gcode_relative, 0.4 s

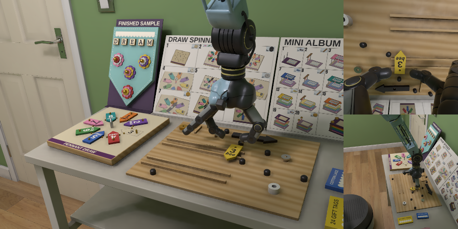R 654 -420 61, 1 2 -100, 16 99 2, 41, tips 0 -33 158, 30 125 157, 0 31 160, -30 124 157. Camera -135 -589 495, 84 36 -40, 36 -93 -8

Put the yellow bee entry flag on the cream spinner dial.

G91 G1 X-0.2 Y0.2 Z-11.7
